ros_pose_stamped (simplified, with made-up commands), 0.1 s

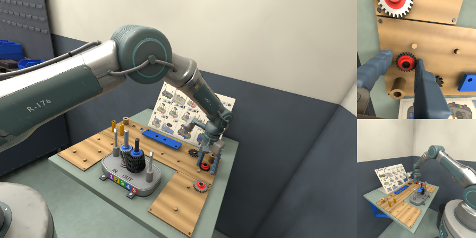R 473 -519 13, 4 7 -100, 54 83 8, 55. Base. Camera -104 -390 503, 89 0 -45, 8 -98 16
pose: {position: {x: 0.4732, y: -0.5190, z: 0.0127}, orientation: {x: 0.285, y: 0.958, z: 0.040, w: 0.011}}
gripper: {position: 0.0553}
base: {forward: 0.0000, left: 0.0000, turn_left: 0.000}

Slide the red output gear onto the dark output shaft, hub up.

pose: {position: {x: 0.4735, y: -0.5193, z: 0.0130}, orientation: {x: 0.285, y: 0.958, z: 0.040, w: 0.012}}
gripper: {position: 0.0313}
